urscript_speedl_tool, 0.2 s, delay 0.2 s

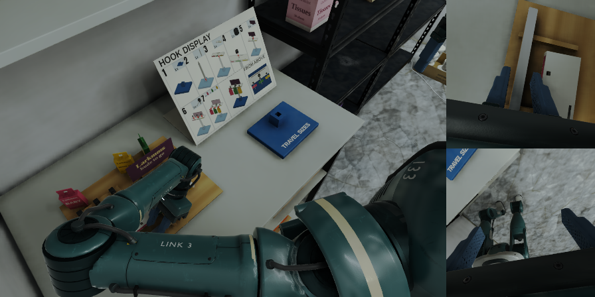R 468 380 500, 0 100 0, 96 0 28, 110. L -187 697 255, -43 80 -43, -70 0 71, 30. Base. Camera 756, -2 81 58, 100 2 0

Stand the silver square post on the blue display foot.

speedl(in_tool([0.000, 0.000, 0.000, 0.00, 0.00, 0.00]), a=5) # right
rq_move(0) # right
speedl(in_tool([0.000, 0.002, 0.076, 0.00, 0.00, 0.00]), a=5) # left
rq_move(186) # left
set_base([0.000, 0.000, 0.00])
